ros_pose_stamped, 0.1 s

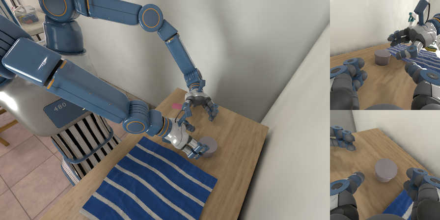R 664 184 78, 58 58 -57, 77 -62 16, 78, tips 0 -51 116, 15 49 118, -15 49 118. L 612 306 64, 67 -74 -7, -72 -67 17, 75, tips 0 50 116, 15 -48 118, -15 -48 118. Camera 785 -110 538, -45 52 -73, 76 65 0
right_pose: {position: {x: 0.6639, y: 0.1837, z: 0.0779}, orientation: {x: -0.783, y: -0.416, z: -0.443, w: 0.133}}
right_gripper: {position: 0.0775}
right_thumb: {thumb_x: 0.0000, thumb_y: -0.0507, thumb_z: 0.1161}
right_index: {index_x: 0.0153, index_y: 0.0494, index_z: 0.1175}
right_middle: {middle_x: -0.0153, middle_y: 0.0494, middle_z: 0.1175}
left_pose: {position: {x: 0.6125, y: 0.3058, z: 0.0639}, orientation: {x: 0.692, y: -0.239, z: 0.596, w: 0.331}}
left_gripper: {position: 0.0749}
left_thumb: {thumb_x: 0.0000, thumb_y: 0.0497, thumb_z: 0.1161}
left_index: {index_x: 0.0152, index_y: -0.0478, index_z: 0.1178}
left_middle: {middle_x: -0.0152, middle_y: -0.0478, middle_z: 0.1178}

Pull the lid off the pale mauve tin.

right_pose: {position: {x: 0.6684, y: 0.1877, z: 0.0753}, orientation: {x: -0.783, y: -0.415, z: -0.443, w: 0.133}}
right_gripper: {position: 0.0782}
right_thumb: {thumb_x: 0.0000, thumb_y: -0.0513, thumb_z: 0.1163}
right_index: {index_x: 0.0153, index_y: 0.0498, index_z: 0.1175}
right_middle: {middle_x: -0.0153, middle_y: 0.0498, middle_z: 0.1175}
left_pose: {position: {x: 0.6128, y: 0.3057, z: 0.0638}, orientation: {x: 0.692, y: -0.239, z: 0.596, w: 0.330}}
left_gripper: {position: 0.0753}
left_thumb: {thumb_x: 0.0000, thumb_y: 0.0499, thumb_z: 0.1161}
left_index: {index_x: 0.0152, index_y: -0.0482, index_z: 0.1178}
left_middle: {middle_x: -0.0152, middle_y: -0.0482, middle_z: 0.1178}
